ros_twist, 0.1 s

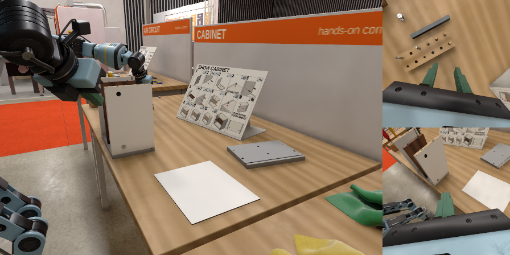R 361 -412 1014, 48 60 -64, 79 -62 1, 0. L 668 300 850, 22 26 -94, 78 -63 0, 40. Base. Camera 311 -988 1139, 42 84 -33, 90 -44 1

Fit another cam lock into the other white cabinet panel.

right_twist: {linear: {x: -0.003, y: 0.000, z: -0.001}, angular: {x: 0.00, y: 0.00, z: 0.00}}
right_gripper: {position: 0.000}
left_twist: {linear: {x: 0.000, y: 0.000, z: 0.000}, angular: {x: 0.00, y: 0.00, z: 0.00}}
left_gripper: {position: 0.040}
cmd_vel: {linear: {x: 0.102, y: 0.117}, angular: {z: -0.13}}
